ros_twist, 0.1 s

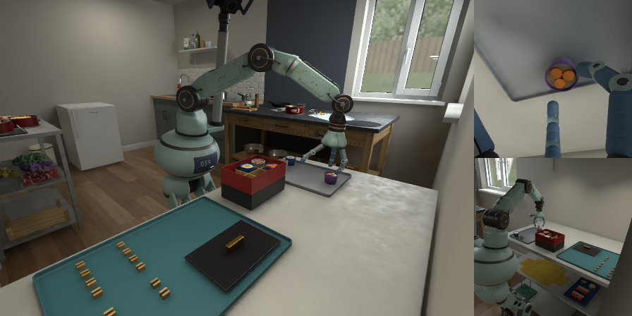R 566 217 857, -4 -3 -100, 74 67 -5, 114, tips 0 -111 126, 36 20 147, -36 21 147. Base. Camera 882 -679 1194, -64 69 -33, 73 68 0

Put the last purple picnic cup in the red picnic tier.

twist: {linear: {x: 0.006, y: 0.004, z: -0.032}, angular: {x: 0.00, y: 0.00, z: 0.00}}
gripper: {position: 0.113}
thumb: {thumb_x: 0.000, thumb_y: 0.000, thumb_z: 0.000}
index: {index_x: 0.000, index_y: 0.000, index_z: 0.000}
middle: {middle_x: 0.000, middle_y: 0.000, middle_z: 0.000}
cmd_vel: {linear: {x: 0.000, y: 0.000}, angular: {z: 0.00}}
